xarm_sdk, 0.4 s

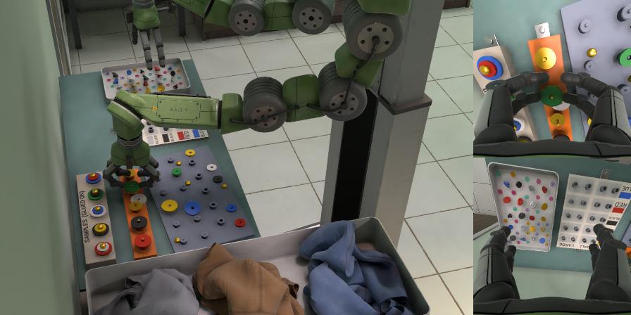R 395 -419 164, 0 0 -100, 0 100 0, 126, tips 18 -74 147, 18 74 147, -18 74 147, -18 -74 147. L 560 -48 28, 2 -13 -99, -94 33 -6, 15, tips 18 19 128, 18 -12 127, -18 -25 130, -18 24 130. Base. Camera 803 1208 1174, -30 -70 -65, -92 38 0
right.set_servo_cartesian([395.1, -418.6, 163.7, 179.9, -0.1, 180.0])
right.set_gripper_position(850)
right.move_thumb(18.4, -73.9, 146.7)
right.move_index(18.4, 73.7, 146.7)
right.move_middle(-18.4, 73.7, 146.7)
right.move_ring(-18.4, -73.7, 146.7)
left.set_servo_cartesian([560.4, -47.5, 28.3, -176.3, -6.8, -109.9])
left.set_gripper_position(100)
left.move_thumb(18.4, 18.8, 128.3)
left.move_index(18.4, -12.0, 126.8)
left.move_middle(-18.4, -24.8, 129.9)
left.move_ring(-18.4, 24.4, 129.6)
base.move(0.0, 0.0, 0.0)

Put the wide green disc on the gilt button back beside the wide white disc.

right.set_servo_cartesian([395.0, -418.7, 163.7, 179.9, 0.0, 180.0])
left.set_servo_cartesian([560.2, -48.1, 23.4, -176.2, -6.8, -109.9])
left.set_gripper_position(245)
left.move_thumb(18.4, 26.7, 130.4)
left.move_index(18.4, -26.6, 130.4)
left.move_middle(-18.4, -27.1, 130.3)
left.move_ring(-18.4, 26.5, 130.7)
base.move(0.1, 0.0, 0.0)
